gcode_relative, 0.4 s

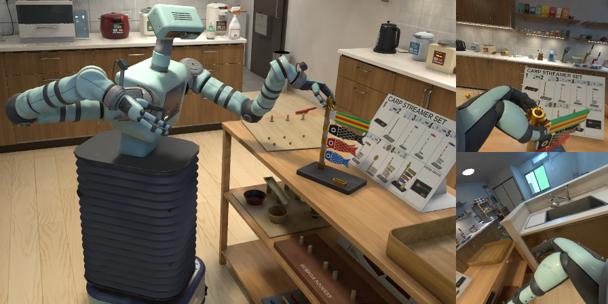R 296 -479 342, 72 57 -39, 53 -82 -21, 81, tips 13 -10 103, 18 89 104, 3 90 105. L 675 78 272, 67 -38 -64, -48 -88 2, 26, tips 12 -18 105, 20 -56 106, 5 -57 106. Base. Camera 748 -1523 732, -24 89 -39, 96 27 3

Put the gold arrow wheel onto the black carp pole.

T2 G91 G1 X0.0 Y0.0 Z0.0 A0.0 B0.0 C0.0 S41.0
T2 M100 (thumb) -0.3 8.0 0.1
T2 M100 (index) 0.1 -11.1 0.1
T2 M100 (middle) 0.0 -10.0 0.1
